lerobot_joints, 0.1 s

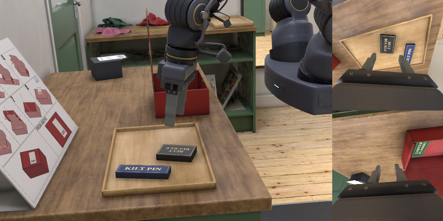R joints -14 15 -9 133 99 -19 -103, 425 -200 136, 50 -1 -87, 1 100 0, 41. L joints -5 37 -43 90 20 46 -61, 502 400 105, 16 -6 -99, 34 94 0, 65. Torso joints 490. Base. Camera 540 1277 407, -2 -95 -31, -100 4 -6
{"right_j1.pos": -14.4, "right_j2.pos": 14.8, "right_j3.pos": -9.3, "right_j4.pos": 132.9, "right_j5.pos": 98.6, "right_j6.pos": -18.5, "right_j7.pos": -102.9, "right_grip.pos": 37, "left_j1.pos": -5.3, "left_j2.pos": 36.9, "left_j3.pos": -43.0, "left_j4.pos": 89.8, "left_j5.pos": 19.9, "left_j6.pos": 46.0, "left_j7.pos": -61.1, "left_grip.pos": 60, "t1.pos": 489.6, "forward.pos": 0.0, "left.pos": 0.0, "turn_left.pos": 0.0}

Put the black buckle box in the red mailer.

{"right_j1.pos": -14.4, "right_j2.pos": 14.8, "right_j3.pos": -9.3, "right_j4.pos": 132.8, "right_j5.pos": 98.7, "right_j6.pos": -18.6, "right_j7.pos": -103.0, "right_grip.pos": 37, "left_j1.pos": -4.4, "left_j2.pos": 37.8, "left_j3.pos": -42.2, "left_j4.pos": 90.1, "left_j5.pos": 20.5, "left_j6.pos": 44.7, "left_j7.pos": -61.6, "left_grip.pos": 60, "t1.pos": 489.4, "forward.pos": 0.0, "left.pos": 0.1, "turn_left.pos": 0.0}
